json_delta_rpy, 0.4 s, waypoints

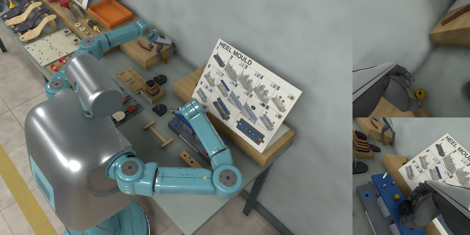R 513 -147 122, 1 0 -100, 94 34 1, 37, tips 15 17 124, 24 70 126, 6 70 125. L 734 345 56, 0 0 -100, -97 26 0, 50, tips 15 -14 125, 24 -79 126, 6 -79 126. Base. Camera -101 -711 1176, 41 48 -78, 75 -66 -1

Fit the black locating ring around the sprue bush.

{"right": {"position": {"x": -0.5, "y": 0.2, "z": -9.5}, "grip": 0.24, "thumb": {"thumb_x": -0.2, "thumb_y": 12.2, "thumb_z": -1.9}, "index": {"index_x": -0.8, "index_y": -6.4, "index_z": -1.3}, "middle": {"middle_x": 0.0, "middle_y": -6.8, "middle_z": -2.4}}, "left": {"position": {"x": -0.1, "y": 0.0, "z": 0.0}, "thumb": {"thumb_x": 0.1, "thumb_y": -0.2, "thumb_z": 0.0}, "index": {"index_x": 0.0, "index_y": 0.6, "index_z": 0.0}, "middle": {"middle_x": 0.0, "middle_y": 0.4, "middle_z": 0.0}}, "base": {"forward": 0.0, "left": 0.1, "turn_left": 0.0}}
